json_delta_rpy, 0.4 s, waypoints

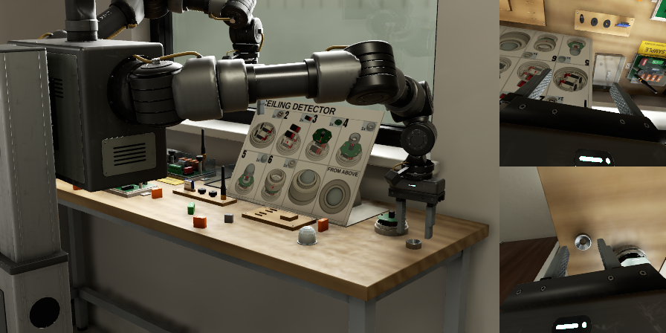R 601 -432 39, 0 0 -100, -23 97 0, 54. L 607 152 248, 0 0 -100, 0 100 0, 110. Base. Camera -606 -1326 526, 62 75 -23, 77 -64 -1

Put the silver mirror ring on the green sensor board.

{"right": {"position": {"x": -0.8, "y": 0.6, "z": -21.7}, "rotation": {"roll": -0.1, "pitch": 0.0, "yaw": 0.0}}, "left": {"position": {"x": 0.2, "y": -0.2, "z": -0.1}}, "base": {"forward": 0.1, "left": 0.0, "turn_left": 0.0}}
